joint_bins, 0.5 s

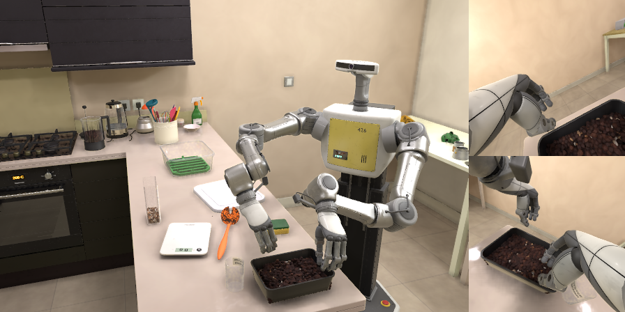R joints 87 32 -74 55 113 -54 -14, 808 -28 118, -16 16 -97, 62 79 3, 24, tips 15 31 134, 24 71 135, 6 71 136, -11 71 132. L joints 57 16 -35 79 -3 -100 88, 810 156 119, 32 0 -95, -63 -75 -21, 24, tips 15 -30 134, 25 -70 135, 7 -70 135, -11 -71 131. Torso joints 737. Base. Camera 1722 483 791, -77 -54 -34, -57 82 -2

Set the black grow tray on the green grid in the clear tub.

114 128 124 132 125 142 121 58 128 128 128 128 128 128 128 128 128 128 128 128 114 122 121 121 118 142 139 59 128 128 128 128 128 128 128 128 128 128 128 128 128 128 128 128
